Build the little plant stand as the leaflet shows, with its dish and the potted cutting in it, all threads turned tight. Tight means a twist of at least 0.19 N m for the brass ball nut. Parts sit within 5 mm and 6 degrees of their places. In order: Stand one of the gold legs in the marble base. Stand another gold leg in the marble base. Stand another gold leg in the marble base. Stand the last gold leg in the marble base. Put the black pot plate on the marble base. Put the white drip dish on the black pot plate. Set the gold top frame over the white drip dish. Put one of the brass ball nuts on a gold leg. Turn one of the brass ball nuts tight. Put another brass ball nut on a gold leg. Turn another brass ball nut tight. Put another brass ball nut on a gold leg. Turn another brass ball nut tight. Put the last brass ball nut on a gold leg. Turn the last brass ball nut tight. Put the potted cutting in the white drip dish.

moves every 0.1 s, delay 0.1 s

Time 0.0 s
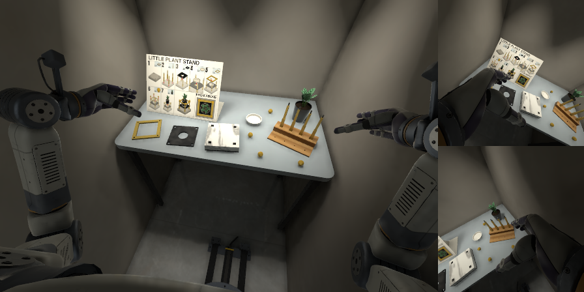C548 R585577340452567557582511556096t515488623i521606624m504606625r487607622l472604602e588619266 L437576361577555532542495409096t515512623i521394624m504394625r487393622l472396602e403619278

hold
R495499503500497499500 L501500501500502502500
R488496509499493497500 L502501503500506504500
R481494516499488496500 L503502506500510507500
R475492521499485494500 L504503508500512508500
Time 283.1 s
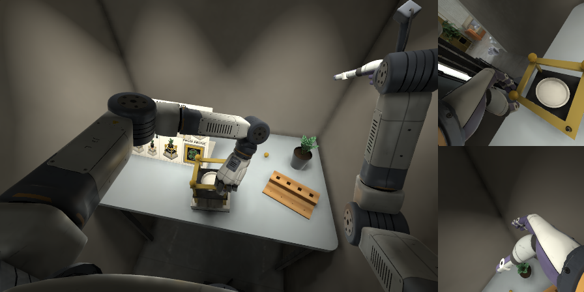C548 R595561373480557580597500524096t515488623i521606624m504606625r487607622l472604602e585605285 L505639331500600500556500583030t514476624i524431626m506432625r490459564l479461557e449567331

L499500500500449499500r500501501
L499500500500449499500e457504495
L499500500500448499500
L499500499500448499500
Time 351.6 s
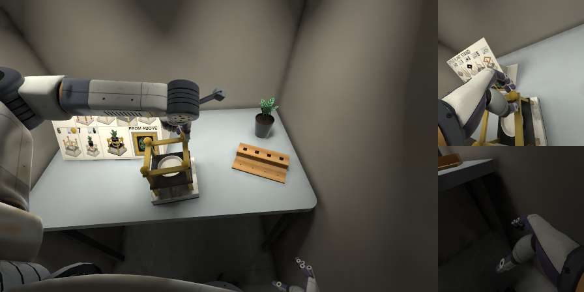C548 R558689273460570559583500556096t515488623i521606624m504606625r487607622l472604602e546609164 L470604357500600500553500415031t515476624i523431625m506431625r490460566l479461560e401547320

L501500500500500500500t500498500i500502500m500501500
Lt500496500i500505500m500504500
Lt500496500
L500500501t500496500i500504500m500504500
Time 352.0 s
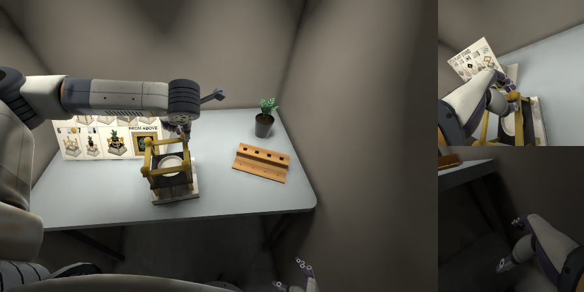C548 R558689273460570559583500556096t515488623i521606624m504606625r487607622l472604602e546609164 L470604357500600500553500415027t515474624i523433625m506432625r490460566l479461560e401547320

Lt500498500i500501500m500501500
Lt501492498i500505499m500503499r500500499l500500499
Lt502481494i499510497m500508497r500500497l501500497
Lt503476491i498513495m500511495
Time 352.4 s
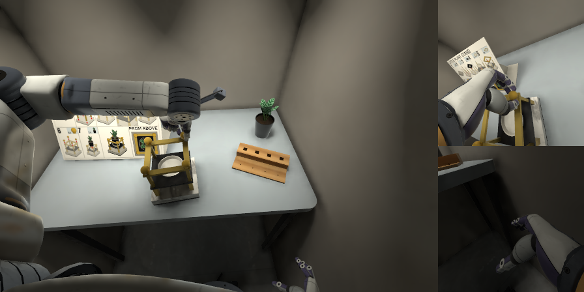C548 R558689273460570559583500556096t515488623i521606624m504606625r487607622l472604602e546609164 L470604357500600500553500415019t515470624i524436625m506436625r490460565l479461559e402547320

L500500500t502479492i498511496m500509496r500500497l501500497
Lt502479493i498512496m500510496r500500497l501500497
Lt502480494r500500497
L500500500500507500500t501482494i499511497m500509497r500500497l500500498e496497497
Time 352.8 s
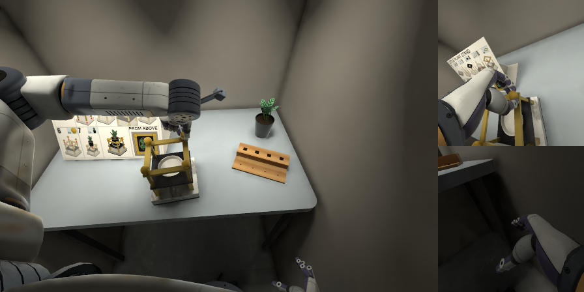C548 R558689273460570559583500556096t515488623i521606624m504606625r487607622l472604602e546609164 L470604357500600500553500415017t515469624i523437625m506437624r490460561l479461555e402547320

L500500500500517500500t501483494i499510497m499508497r500500497l500500498
L500500500500531500500t501485496i499509498m499507498l500500498
L499500500500545500500t502488496i498508498m500506498r500499498l500499498
L499500500500552500500t502489497i498507498m500505498e459500467
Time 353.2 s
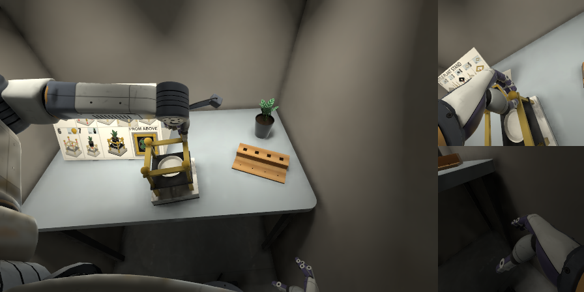C548 R558689273460570559583500556096t515488623i521606624m504606625r487607622l472604602e545610165 L470604357500600499513499401017t515469624i524438625m506437625r491460558l479460552e392547314

L499501499500554500500t501490497i499506498l500499499
L499500500500550499500t500491498i499505498m500504499r499499499l500499499e473494472
L499501500500544499500e484486481
L500501500500541499500i499506498r499499499l500499499
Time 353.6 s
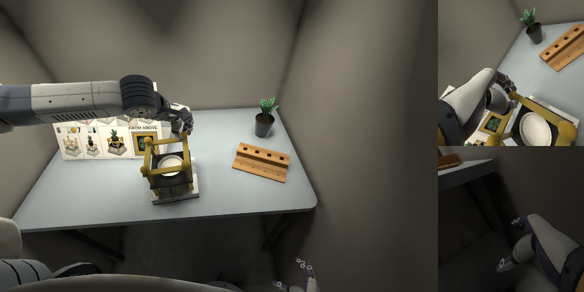C548 R558688273460570559583500556096t515488623i521606624m504606625r487607622l472604602e546609164 L470603357499600500450499413018t515469624i524437625m506437625r490459557l479459551e382545304

L500501500500539499500t501490497r500498499e495496494
L499500501500538499500
L500500501500538500500
L500500501500540500500m500505498
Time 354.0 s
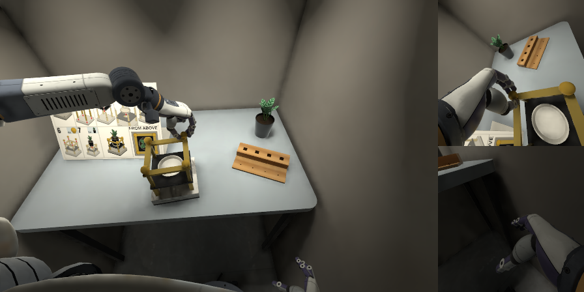C548 R558688273460570559583500556096t515488623i521606624m504606625r487607622l472604602e546609164 L469604357499600500412499453018t516469624i524437625m506436625r490457556l478458551e380543302

L500500500500542499500
L500500500500545500500
L500500501500550500500e528507527
L501500501499553500500t500489497i499507498
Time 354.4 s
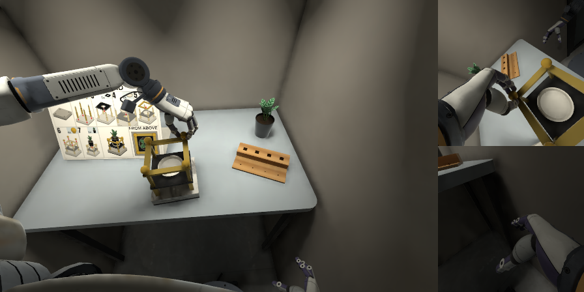C548 R558689273460570559583500556096t515488623i521606624m504606625r487607622l472604602e546609164 L469604357500600500403500524018t516469624i524437625m506437625r490457556l478458551e388548311

L501500501500555500500e541502531
L501500500500556500500
L501500500500555501500
L501500500500552501500e543497522
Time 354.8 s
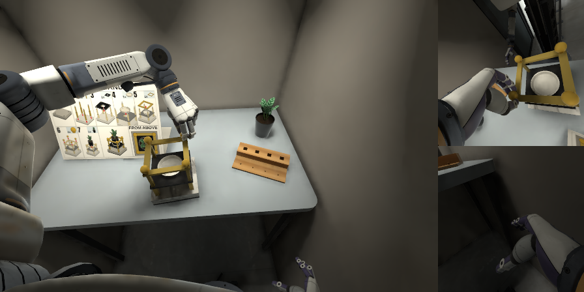C548 R558688273460571559583500556096t515488623i521606624m504606625r487607622l472604602e546609164 L469603357501600500441500581017t516469624i524437625m506437625r490457556l478458551e401548320

L501500500500544501500
L501500500500532501500
L500500500500517501500
hold
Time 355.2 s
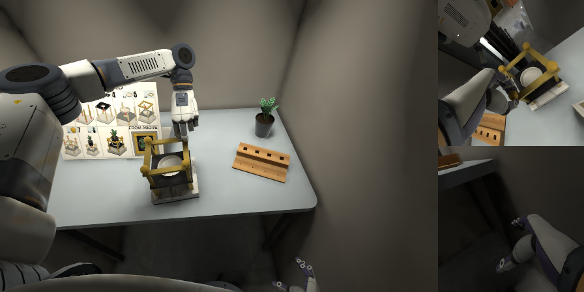C548 R558688273460570559583500556096t515488623i521606624m504606625r487607622l472604602e546609164 L470603357501600499495501600017t516469624i524437625m506437625r490457556l478458551e415548327

hold
L500500500501496501500t499491498i498505499m500504499
L500500500501491501500t500496499i499502499m500502499
L500500500500480501500t500501500i500499500m500499500
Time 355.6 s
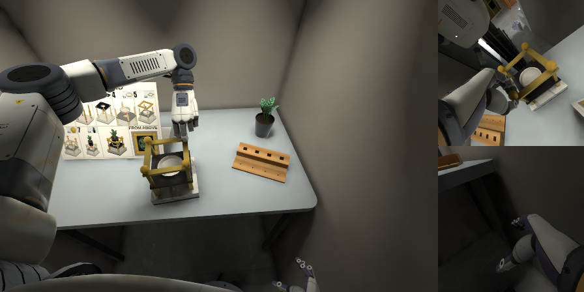C548 R558688273460570559583500556096t515488623i521606624m504606625r487607622l472604602e546609164 L470603357500600500491500600018t515470624i524437625m506437625r490457556l478458551e415548327

L500500500500468500500t501503500i501497500m500497500e478499491
L499500500500456500500t501504500i501496500m500495500
L498500499500449500500i500497500
L498500499500446499500t500502500i500497500r500501502l500501501e455500473
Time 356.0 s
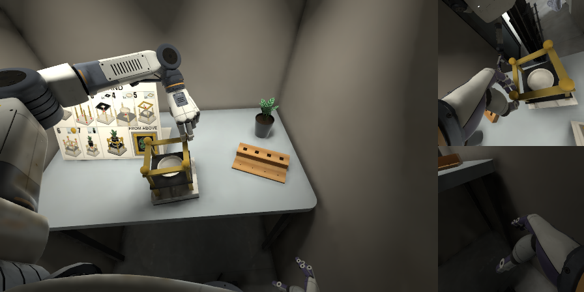C548 R558688273460570559583500556096t515488623i521606624m504606625r487607622l472604602e546609164 L470604357499600500444500583025t516473624i525433625m506433625r490457556l478458551e406549323

L499500500501444499500i499498500r500502504l500501503
L499500499501445500500t499501500m500499500r500501503l501502506e460492468
L500500499500447500500r500501506
L500499499500450499500l500500502e474488474
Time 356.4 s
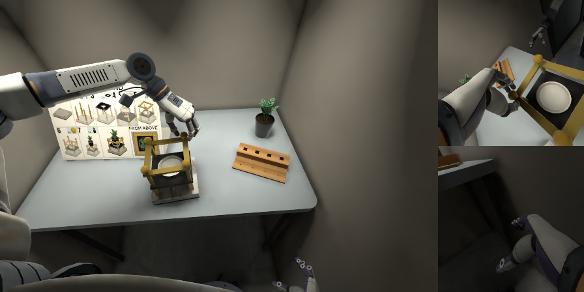C548 R558688273460570559583500556096t515488623i521606624m504606625r487607622l472604602e547609164 L469603357498600499400499508029t515475624i524431625m506431625r490459560l479461556e386546309

L500499499501455499500r500500504l500500502
L500500499501460499500r500500502l500501502
L501500500501462499500r500500502l501501503e493488490
L501500500500463500500t500501500
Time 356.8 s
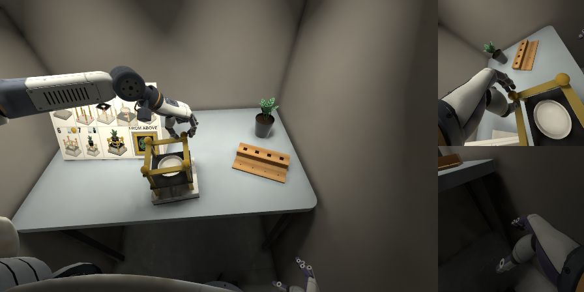C548 R558688273460570559583500556096t515488623i521606624m504606625r487607622l472604602e546609164 L469604357500600499411500455029t515475624i524431625m506431625r490459564l478461558e381543303

L501500499500464500500r500500501e500500500
L500500499500461500500
L500500501501459500500
L501500501501455500500
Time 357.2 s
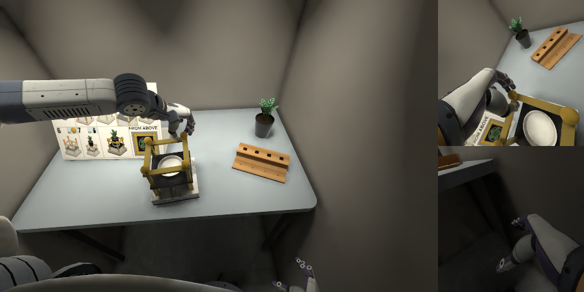C548 R558688273460570559583500556096t515488623i521606624m504606625r487607622l472604602e546609164 L469604357500600500454500411030t515476624i524431625m506431625r490459566l479461559e382541304

L501500501500450500500
L501500500500446501500e538492533
L501500500500445501500
L501500501500445501500e548494532
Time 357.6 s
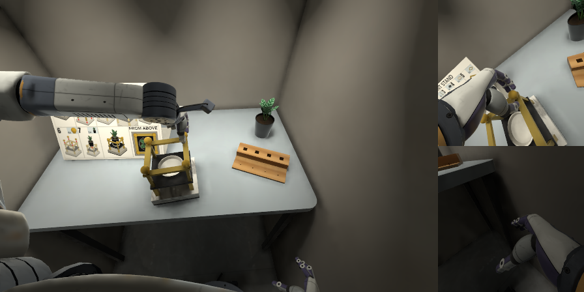C548 R558689273460570559583500556096t515488623i521606624m504606625r487607622l472604602e546610164 L470604357501600500519500402030t515476624i524431625m506431625r490459566l479461559e391540312

L501501500499445501500e549496528
L501500500499450501500e545488521
L501500500499460501500e539479513
L499499500499473501500e526478506
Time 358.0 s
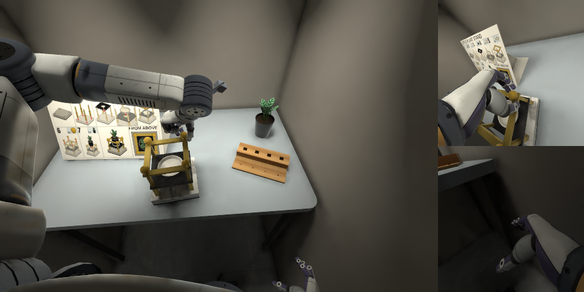C548 R558688273460570559583500556096t515488623i521606624m504606625r487607622l472604602e546609164 L470604357501600501580500440030t515476624i524431625m506431625r490459566l479461559e410537323

L499499499499488501500
hold
hold
Li500501500
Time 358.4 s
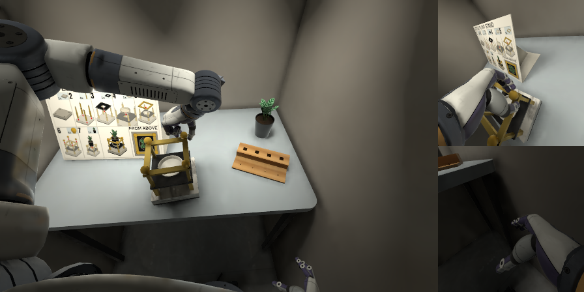C548 R558688273460570559583500556096t515488623i521606624m504606625r487607622l472604602e546609164 L470604357500600500589500455030t515476624i524431625m506431625r490459566l479461559e417532325

L501500501t500496500i500505500m500504500
hold
L500500501i500505500m500504500
Lt500497500m500503500
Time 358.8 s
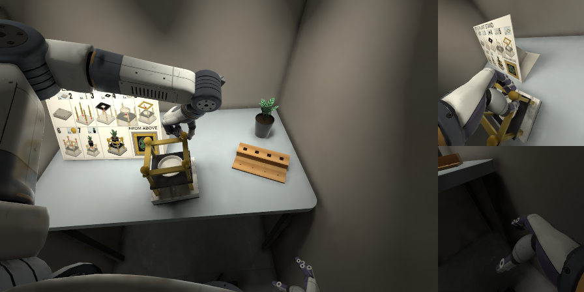C548 R558689273460570559583500556096t515488623i521606624m504606625r487607622l472604602e546609164 L470604357500600500589500454023t515473624i524435625m506434625r490459566l479461559e417532325

Lt500501500i500501500m500499500
Lt501489497i499505498m500504498r500500499l500499499
Lt502481494i498509497m500508497r500500497l500500497
Lt501489497i499506498m500505498l501500497
Lt501488497i499507498m500505498r500500497l501500497
Lt501486496i499508498m500506498r500500497l501499498
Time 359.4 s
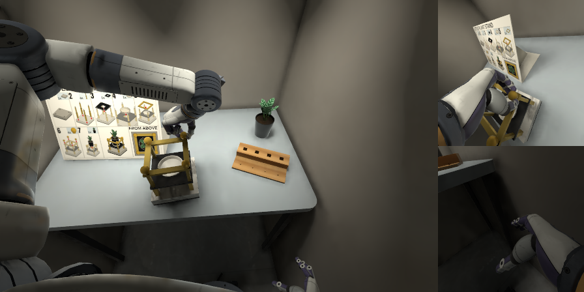C548 R558688273460570559583500556096t515488623i521606624m504606625r487607622l472604602e546609164 L470604357500600500589500454018t516470623i524437625m506437624r490460563l479461556e417532325

L500500500500506500500t501485496l500500498
L500500500500515500500t501484496i499509498m500507498r500500497l500500498
L499500499500528500500t501486496l500500498
L499500500500542500500t500488497i499508498r500499497l500499498e468497485
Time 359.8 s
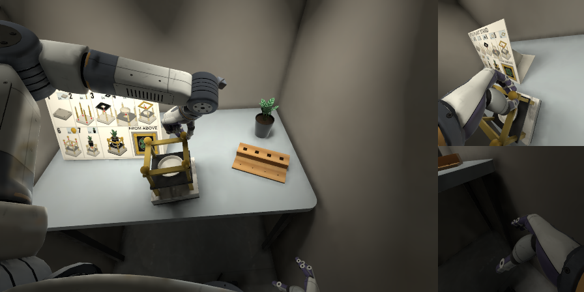C548 R558689273460570559583500556096t515488623i521606624m504606625r487607622l472604602e546609164 L470604357500600500581500442017t516469624i524438625m506437625r491460560l479461554e415532324

L499500500500551499500t500489497i498507498m500506498
L499500499500553499500i498506498r499499498l500499499e453501473
L499500499500554500500t500489497m500505498l500499499
L499500499500554500500t500490497i499505498r499499499e458508469
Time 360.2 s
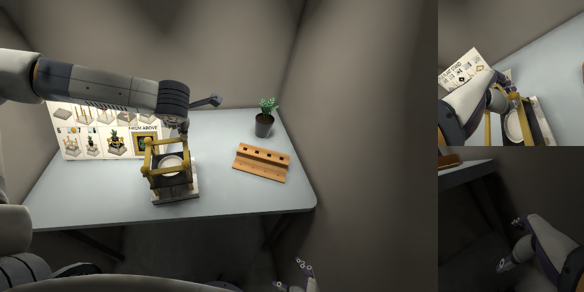C548 R558688273460570559583500556096t515488623i521606624m504606625r487607622l472604602e546609164 L470604357500600499522499402017t516470624i524438625m506437625r490459557l479459552e399531316

L499500500500551499500t500491498m500504499l500499499
L499500500500546499500t500492498r500499499e472503475
L499500500500543499500r500499499
L499501500500539499500e489499488
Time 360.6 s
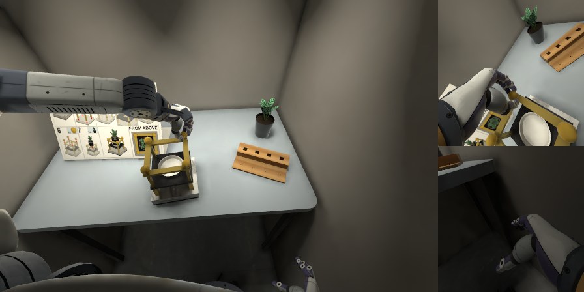C548 R558688273460570559583500556096t515488623i521606624m504606625r487607622l472604602e546609164 L469604357499600499446499416018t516470624i524438625m506436625r490457556l478458551e383534303

L499500501500535499500
L500500501500534499500e495512498
L500500501500534499500
L499500501500535499500
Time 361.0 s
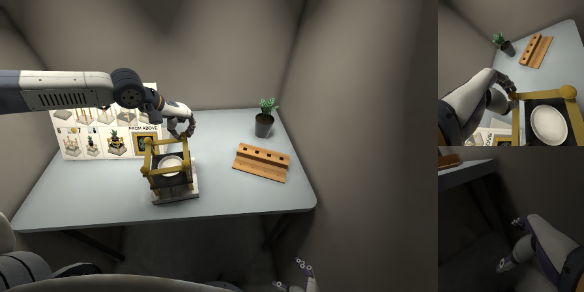C548 R558688273460570559583500556096t515488623i521606624m504606625r487607622l472604602e546609164 L469604357499600500412499453018t516470624i524438625m506437625r490457556l478458551e381537302

L500500501500536499500
L500500501499540500500
L500500502499547500500t498492498i499504499m500504498
L501500502499552500500e530508528
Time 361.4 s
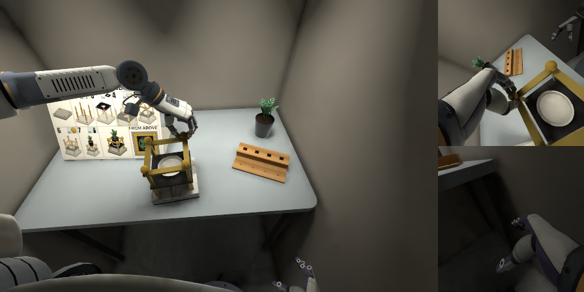C548 R558688273460570559583500556096t515488623i521606624m504606625r487607622l472604602e546609164 L469604357499600501400499501018t516470624i524438625m506437625r490457556l478458551e384542306

L501500501499553499500
L501500501499553500500
L501500501499554500500e544503529
L502500500499554501500t498491497i499505498m500505498
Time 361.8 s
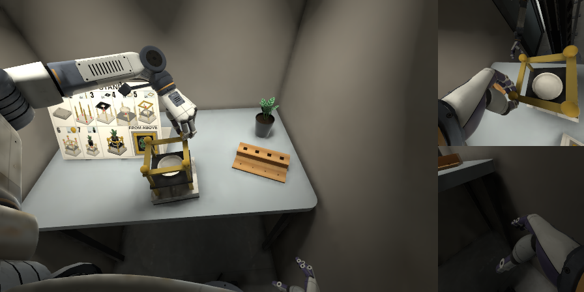C548 R558688273460570559583500556096t515488623i521606624m504606625r487607622l472604602e547609164 L469604357500600501429500571018t516470624i524437625m506436625r490457556l478458551e398545318

L502500500499554501500e544498521
L502500500499548501500
L502499500500539501500t499488497i499506499m500506498
L501499500500525501500t499485495i499508498m500508497e519497507
